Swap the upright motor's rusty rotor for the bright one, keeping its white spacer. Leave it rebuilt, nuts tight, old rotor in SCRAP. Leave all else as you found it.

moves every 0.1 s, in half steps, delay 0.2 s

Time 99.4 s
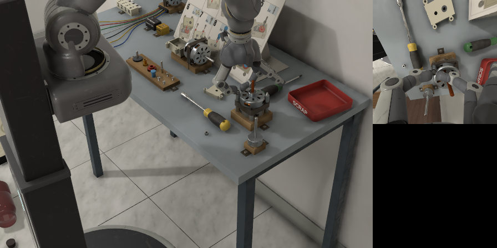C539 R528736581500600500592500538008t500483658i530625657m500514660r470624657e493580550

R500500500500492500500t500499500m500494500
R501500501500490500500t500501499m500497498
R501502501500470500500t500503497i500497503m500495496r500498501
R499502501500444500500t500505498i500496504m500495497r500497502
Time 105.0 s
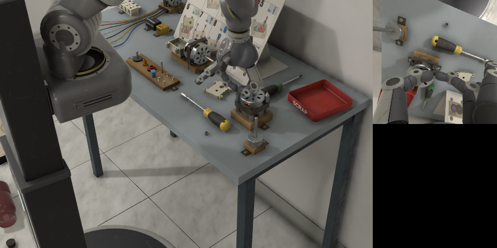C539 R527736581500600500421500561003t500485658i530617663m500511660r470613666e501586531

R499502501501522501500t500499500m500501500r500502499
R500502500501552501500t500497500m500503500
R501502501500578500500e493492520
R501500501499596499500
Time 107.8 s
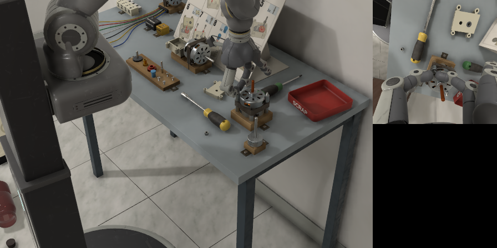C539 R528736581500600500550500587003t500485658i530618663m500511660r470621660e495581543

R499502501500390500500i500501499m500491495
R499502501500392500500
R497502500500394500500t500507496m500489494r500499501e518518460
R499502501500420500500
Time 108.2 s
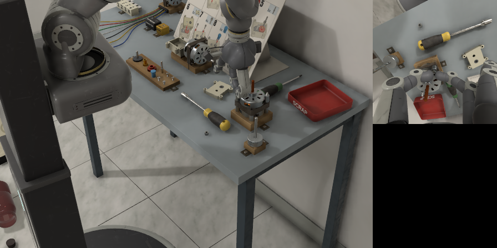C539 R527736581500600500467500594003t500485658i530616665m500511660r470618663e498584536

R500502500501462501500t500508495i500502498m500488493r500498501
hold
Rt500509495i500502498m500487492r500499501
hold
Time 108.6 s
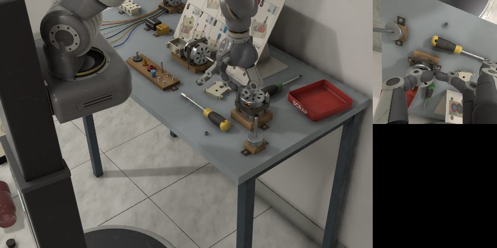C539 R527736581500600500421500561003t500485658i530614666m500511660r470617663e501587529

R499502501500504500500t500505497i500503498m500493496r500502498
R499502501500508500500t500499500i500502499m500499500r500501500
R499502501499528501500t500498500m500502500
R500502503499558501500t500497500m500503500
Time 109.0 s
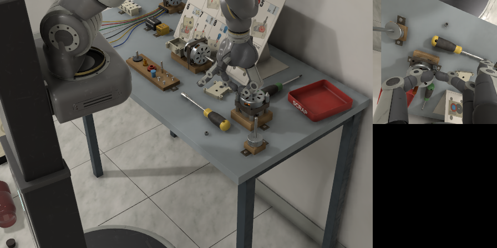C539 R527736581500600501421500561002t500485658i530610669m500511660r470614666e501587529

R501502501500584500500r500500501
R501500501500600500500r500497502
R500500500500608500500t500499500r500498502
R503500500500612500500t500501500i500503498m500502500r500505497
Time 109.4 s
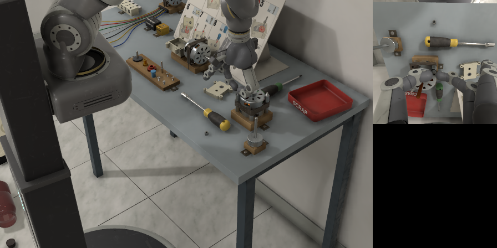C539 R527736582500600500451500587007t500482658i530612667m500513660r470614666e500585533

R503498500500614500500i500506495m500501500r500511492
R501498499500616500500i500509493r500511491
R500500497500614500500i500506495r500509492
R501500499500610500500i500508493
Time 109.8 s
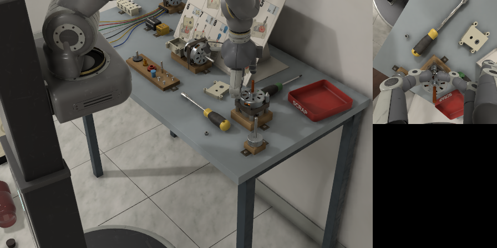C539 R528736582500600500533500595009t500482658i530615666m500514660r470614666e496582541

R501500499499588501500i500505496r500505496
R500500500500544500500i500505496r500507494
R500500500500510500500i500505496
Ri500503497
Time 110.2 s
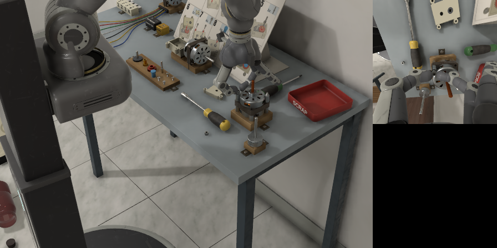C539 R528736581500600500591500542008t500483658i530619662m500514660r470618663e493580549

hold
Rt500505500m500495500
R499500499500494500500i500501499r500502498
R500500500500492500500t500500499m500495500
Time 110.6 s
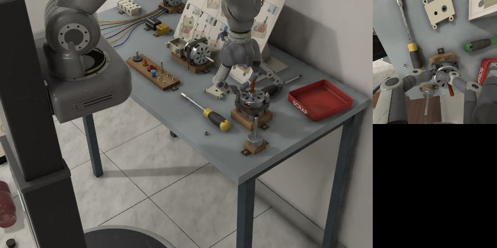C539 R528736581500600500593500538008t500483658i530624658m500514660r470623659e493580549

R501500501500492500500t500502499m500496498
R500500500500478500500t500503497i500497502m500495496r500500499
R500500500500450500500i500495504m500495497r500499500e510504478
R500502500500424500500t500504498i500495504
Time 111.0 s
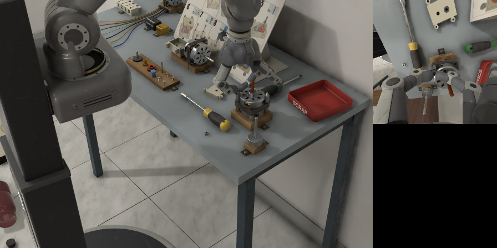C539 R528736581500600500591500542003t500484658i530624657m500511661r470622659e493580549

R499500501500402500500t500505498i500496503r500501499
R499500501500390500500i500496504m500494497
R499502501500386500500t500506497i500496503m500493496r500503498
R499502501500386500500i500496503m500492496
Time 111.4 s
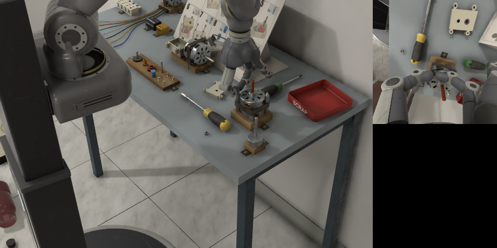C539 R528736582500600500555500583003t500485658i530619661m500511660r470616664e495581544

R499502501501388501500
R497502500501392501500t500507496i500497502m500491495r500500499
R497502500500394500500
R499502501500408500500t500508496i500497502m500489494r500497502e514516468
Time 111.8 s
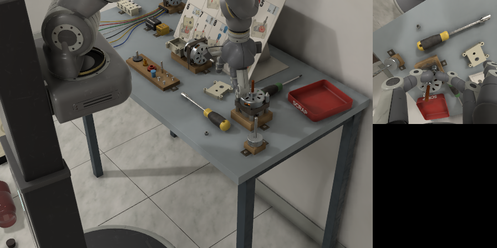C539 R527736581500600500472500596003t500485658i530615665m500511660r470619662e498584536

R499502501500450500500i500497502r500493505
R499502501500486500500t500509495i500497502m500488493r500494504
Rm500487493r500494504
Ri500498502m500486492r500496503
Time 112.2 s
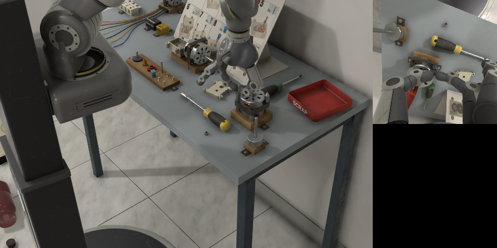C539 R527736581500600500421500561003t500485658i530612667m500511660r470616664e501586530

Rt500506496i500499501m500491495r500499501
R499502501500508500500t500501499i500500499m500498499r500501499
R499502501500522500500t500499500i500501499m500501500
R501502501501548501500t500497500m500503500
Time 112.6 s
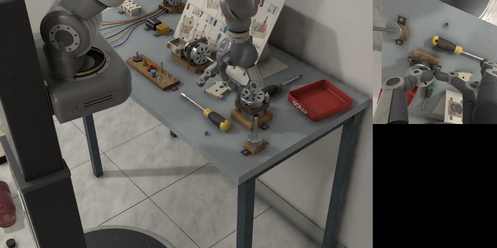C539 R527736581500600500420500560002t500485658i530610668m500511660r470610668e501586530

R501502501501576501500
R501500501500596500500
R500500500499606501500r500501500
R500500500500612500500i500502499m500501500r500503498
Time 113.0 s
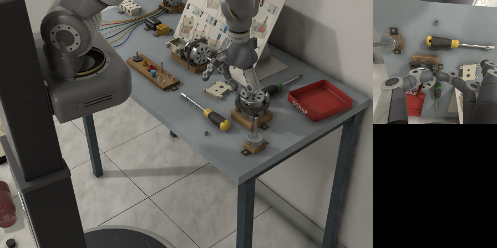C539 R527736582500600501446499584006t500483658i530611667m500512660r470611667e500585532

R503500500500614500500t500501500i500504498m500501500r500504498
R501500499500614500500i500506496r500505496
R501500499500614500500i500507494r500507494e487490533
R501500499500612500500r500506495
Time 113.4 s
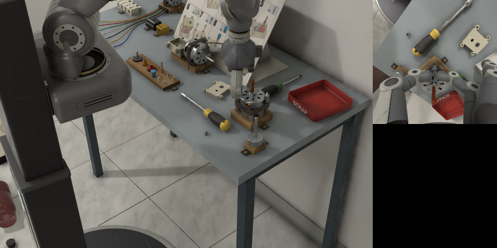C539 R528736582500600500527500596009t500482658i530613666m500514660r470614665e496582541

R501500499500600500500i500509493
R500500500500558500500
hold
Ri500504497
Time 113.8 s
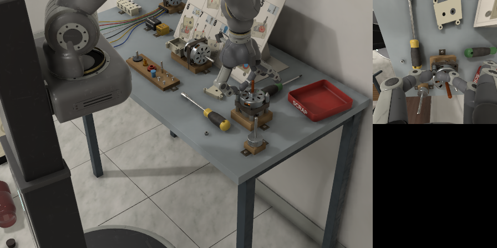C539 R528736581500600500589500545008t500483658i530616664m500514660r470621660e493580548

hold
Rt500505500i500502498m500495500r500503498
hold
Rt500501500m500495500
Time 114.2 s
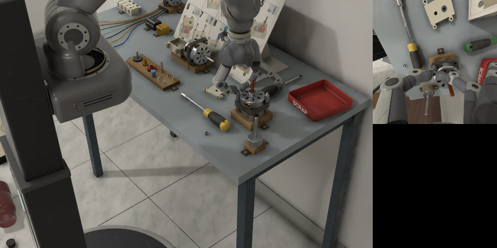C539 R528736581500600500592500538008t500483658i530623659m500514660r470622659e493580549

Rt500501499m500499499
Rt500503497i500497503m500495496r500498502
Ri500494505r500496504
R500500500500492500500t500504498i500493506m500495498r500494505
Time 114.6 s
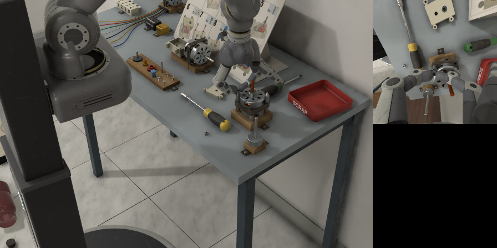C539 R528736581500600500592500538004t500484659i530625657m500511661r470625657e493580549

R500500500500462500500
R500500500500432500500i500494505m500495498r500496504
R500500500500418500500i500494504r500494504
R500502500500416500500t500504498i500495504m500494497
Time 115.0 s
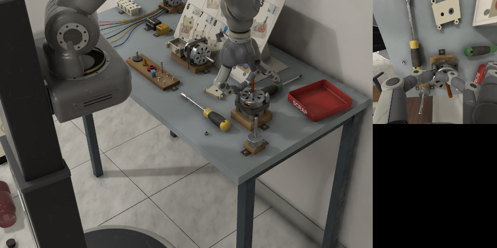C539 R528736581500600500583500556003t500485658i530618663m500511660r470619662e493580548

R500502500500418500500
R500500500500418500500t500506497i500494504m500493496r500501499e514512468
R499500501500418500500i500496502m500492496r500503498
R499502501500418500500i500497502m500491495r500502498
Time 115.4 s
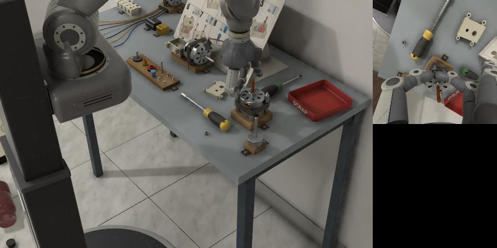C539 R528736582500600500533500594003t500485658i530613667m500511660r470608670e496582542

R499502501500416500500t500507496i500495503r500501499
R499500501500424500500i500492504
R500498500500456500500i500494504r500502499
R500496500i500495503
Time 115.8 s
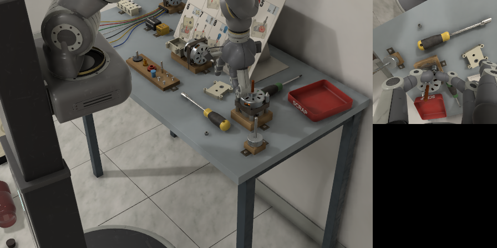C539 R527736582500600500471500596003t500485658i530607670m500511660r470605672e498584536

R499492501i500495503
R500490500i500498501
R500490500
R500490500i500499500
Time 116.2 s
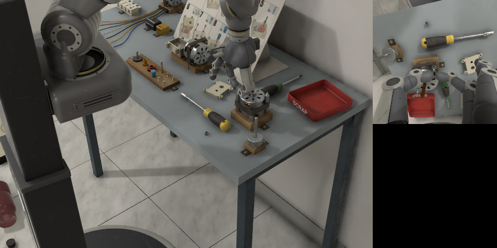C539 R527734582500600500459500591003t500485658i530600675m500511660r470607671e499584534

hold
R500496500
Ri500497501
hold
